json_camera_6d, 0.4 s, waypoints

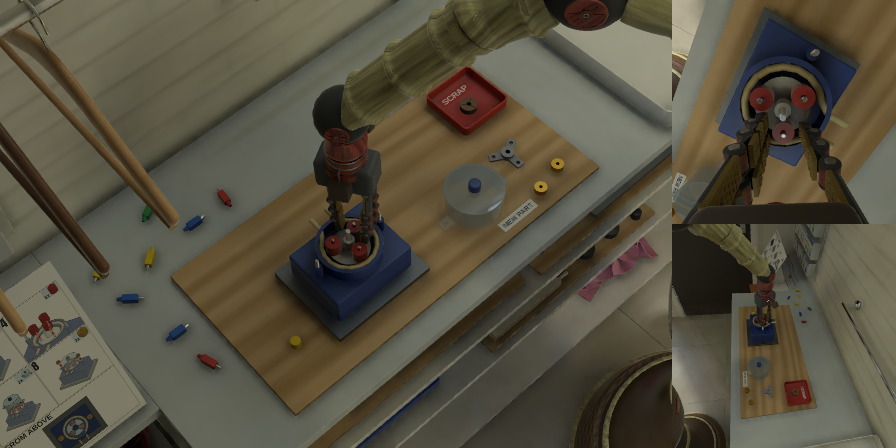R 28 -2 1704, 7 54 84, -94 -24 23, 35. Camera 1563, -7 -54 -84
{"arm": {"position": [0.028, -0.002, 1.704], "rotation": [-0.324, 0.808, -0.492, -0.943, -0.237, 0.232], "gripper": 0.035}}

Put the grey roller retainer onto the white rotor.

{"arm": {"position": [0.027, -0.015, 1.686], "rotation": [-0.324, 0.812, -0.485, -0.943, -0.235, 0.236], "gripper": 0.034}}
